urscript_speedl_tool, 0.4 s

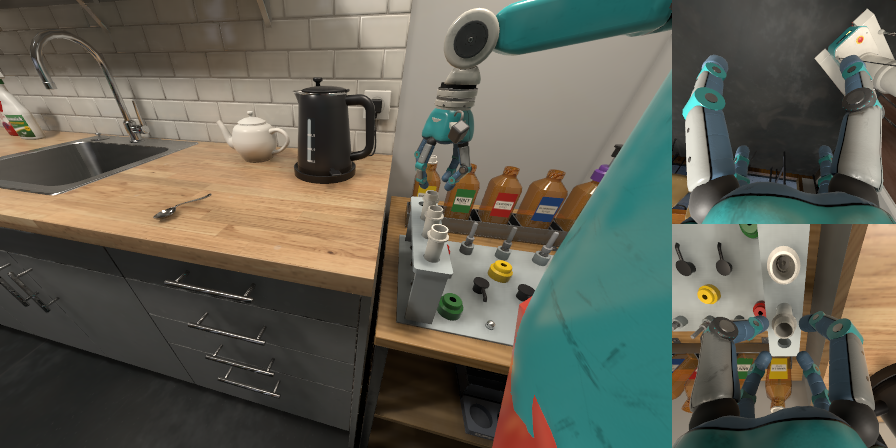R 195 181 440, 0 100 1, -51 0 86, 45, tips 0 -29 123, 29 0 124, 0 29 123, -29 0 123. L -530 121 -26, 0 100 0, 68 0 73, 126, tips 0 73 123, 73 0 123, 0 -73 123, -73 0 123. Base. Head -47 33. Camera 412, 0 54 84, 100 0 0

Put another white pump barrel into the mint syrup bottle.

speedl(in_tool([-0.002, 0.002, 0.041, 0.00, 0.00, 0.00]), a=5) # right
rq_move(195) # right
set_thumb([0.000, 0.022, -0.005]) # right
set_index([-0.031, 0.000, -0.010]) # right
set_middle([0.000, -0.032, -0.010]) # right
set_ring([0.032, 0.000, -0.010]) # right
speedl(in_tool([0.000, 0.000, 0.000, 0.00, 0.00, 0.00]), a=5) # left
rq_move(0) # left
set_thumb([0.000, 0.000, 0.000]) # left
set_index([0.000, 0.000, 0.000]) # left
set_middle([0.000, 0.000, 0.000]) # left
set_ring([0.000, 0.000, 0.000]) # left
set_base([0.000, 0.000, 0.000])
set_head([0.00, 0.00])
